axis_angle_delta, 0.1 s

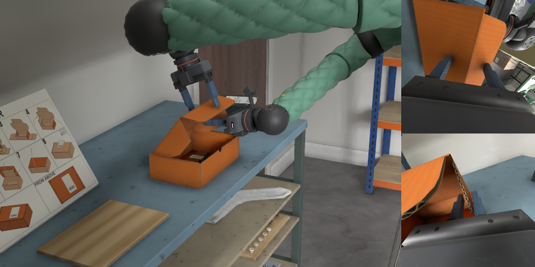R 772 105 111, 97 17 -18, 16 -99 -6, 20. L 726 188 188, -37 -9 -92, -90 -21 39, 75. Base. Camera -385 1430 724, 63 -69 -35, -75 -67 -2

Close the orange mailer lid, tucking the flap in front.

right position: -2.1 -0.2 0.3; rotation: 0.57 -0.29 -0.77 0.7
left position: 0.0 0.0 -0.1; gripper: 7.4
base: 0.0 0.0 0.0
